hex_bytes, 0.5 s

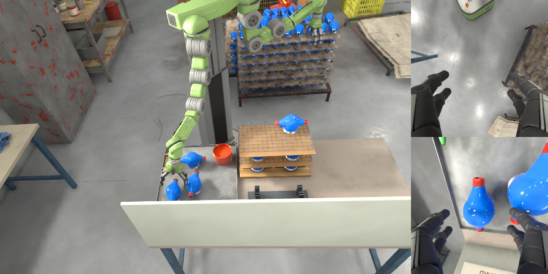R -331 1278 875, -21 95 -23, 98 19 -8, 108, tips 19 -62 146, 18 63 147, -18 62 147, -18 -62 147. L 616 1052 1823, 0 100 -1, -21 1 98, 111, tips 18 64 147, 18 -64 146, -18 -64 147, -18 64 147. Base. Camera 1396, -9 73 68, 99 12 0

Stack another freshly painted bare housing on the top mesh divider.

80D80BAE57E980F82367880887380080071C8008007148008008E18008008008008008008001D3800800800800800800800800800800800800800800800
